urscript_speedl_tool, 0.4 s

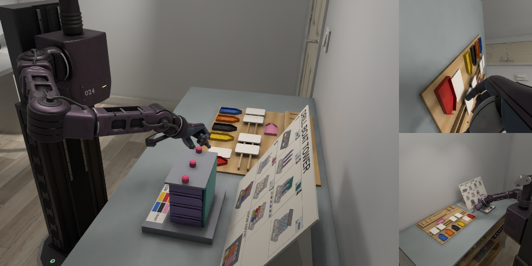R 22 534 886, 63 76 -17, 27 0 96, 43, tips 12 1 104, 12 78 105, 5 37 62, -8 34 55, -18 33 50. Base. Camera 1419, 1 47 88, 100 -1 0

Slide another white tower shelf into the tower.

speedl(in_tool([-0.048, 0.134, 0.046, -0.04, 0.15, -0.01]), a=5)
rq_move(118)
set_thumb([0.000, 0.000, 0.000])
set_index([0.000, 0.000, 0.000])
set_middle([0.000, 0.000, 0.000])
set_ring([0.000, 0.000, 0.000])
set_little([0.000, 0.000, 0.000])
set_base([0.000, 0.000, 0.000])
